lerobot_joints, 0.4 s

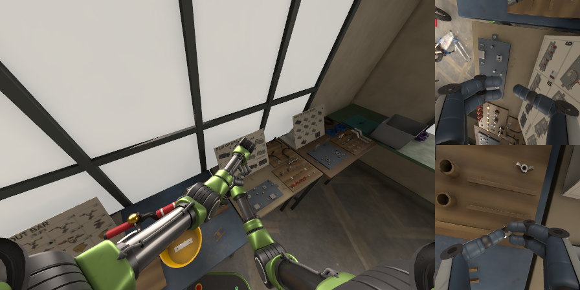R joints -18 12 80 39 -98 59, 513 -2 827, 21 14 -97, 73 -69 6, 4, tips 0 -13 130, 12 9 131, -12 9 131. L joints -33 49 44 -20 -81 -110, 638 -150 965, -21 -22 -95, 80 52 -29, 16, tips 0 17 130, 12 -16 131, -12 -16 131. Torso joints 693. Base. Camera 117 -1 1703, 72 1 -69, 1 -100 0
{"right_j1.pos": -17.7, "right_j2.pos": 11.7, "right_j3.pos": 79.9, "right_j4.pos": 38.5, "right_j5.pos": -98.3, "right_j6.pos": 58.9, "right_grip.pos": 3, "right_thumb_x.pos": 0.0, "right_thumb_y.pos": -12.6, "right_thumb_z.pos": 129.5, "right_index_x.pos": 11.5, "right_index_y.pos": 9.2, "right_index_z.pos": 130.6, "right_middle_x.pos": -11.5, "right_middle_y.pos": 8.5, "right_middle_z.pos": 131.1, "left_j1.pos": -33.3, "left_j2.pos": 48.9, "left_j3.pos": 44.5, "left_j4.pos": -19.8, "left_j5.pos": -81.1, "left_j6.pos": -110.5, "left_grip.pos": 12, "left_thumb_x.pos": 0.0, "left_thumb_y.pos": 17.0, "left_thumb_z.pos": 129.8, "left_index_x.pos": 11.5, "left_index_y.pos": -16.0, "left_index_z.pos": 130.7, "left_middle_x.pos": -11.5, "left_middle_y.pos": -15.7, "left_middle_z.pos": 130.7, "t1.pos": 693.2, "forward.pos": 0.0, "left.pos": 0.0, "turn_left.pos": 0.0}

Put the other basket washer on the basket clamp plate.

{"right_j1.pos": -17.4, "right_j2.pos": 9.0, "right_j3.pos": 83.7, "right_j4.pos": 38.1, "right_j5.pos": -99.4, "right_j6.pos": 52.3, "right_grip.pos": 0, "right_thumb_x.pos": 0.0, "right_thumb_y.pos": -8.7, "right_thumb_z.pos": 126.9, "right_index_x.pos": 11.5, "right_index_y.pos": 6.0, "right_index_z.pos": 128.9, "right_middle_x.pos": -11.5, "right_middle_y.pos": 5.3, "right_middle_z.pos": 129.3, "left_j1.pos": -33.3, "left_j2.pos": 49.0, "left_j3.pos": 44.2, "left_j4.pos": -19.9, "left_j5.pos": -81.0, "left_j6.pos": -110.4, "left_grip.pos": 13, "left_thumb_x.pos": 0.0, "left_thumb_y.pos": 16.9, "left_thumb_z.pos": 129.8, "left_index_x.pos": 11.5, "left_index_y.pos": -16.1, "left_index_z.pos": 130.6, "left_middle_x.pos": -11.5, "left_middle_y.pos": -16.3, "left_middle_z.pos": 130.6, "t1.pos": 693.3, "forward.pos": 0.0, "left.pos": 0.1, "turn_left.pos": 0.0}
